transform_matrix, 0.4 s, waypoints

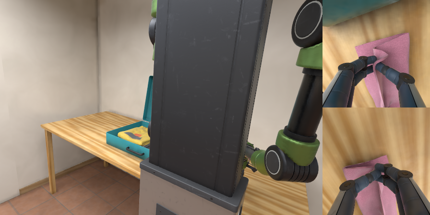R 441 -35 56, -3 1 -100, -98 21 3, 0, tips 0 1 139, 12 5 145, -12 1 143. L 471 182 54, -2 1 -100, 93 -38 -3, 0, tips 0 4 142, 12 -7 145, -12 -8 145. Base. Camera -512 -159 636, 81 54 -23, 57 -82 6
right matrix: -0.207 -0.978 -0.035 0.441 -0.978 0.207 0.005 -0.035 0.002 0.035 -0.999 0.056; gripper: 0.000; thumb: 0.000 0.001 0.139; index: 0.012 0.005 0.145; middle: -0.012 0.001 0.143
left matrix: 0.379 0.925 -0.024 0.471 0.925 -0.379 0.014 0.182 0.004 -0.028 -1.000 0.054; gripper: 0.000; thumb: 0.000 0.004 0.142; index: 0.012 -0.007 0.145; middle: -0.012 -0.008 0.145
base: 0.000 0.000 0.000

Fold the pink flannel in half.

right matrix: -0.206 -0.978 -0.036 0.423 -0.979 0.206 0.005 -0.036 0.002 0.037 -0.999 0.040; thumb: 0.000 0.018 0.128; index: 0.012 -0.014 0.134; middle: -0.012 -0.015 0.134
left matrix: 0.378 0.926 -0.024 0.456 0.926 -0.378 0.012 0.183 0.002 -0.027 -1.000 0.039; thumb: 0.000 -0.008 0.136; index: 0.012 0.003 0.140; middle: -0.012 0.004 0.140
